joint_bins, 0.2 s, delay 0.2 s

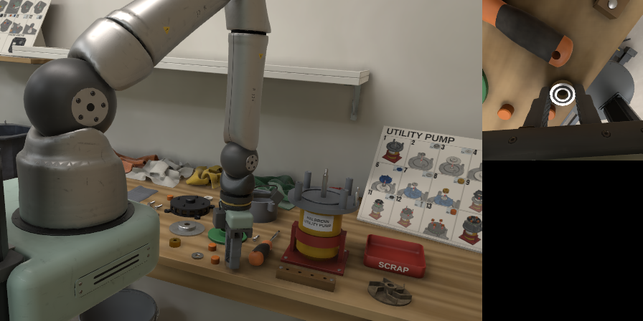R joints 14 47 0 134 2 0 29, 369 -78 20, 0 0 -100, -70 -72 0, 31. Torso joints 580. Base. Camera -325 -480 448, 84 48 -25, 51 -86 7

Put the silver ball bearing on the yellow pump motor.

129 96 125 127 129 161 129 0 128 128 128 128
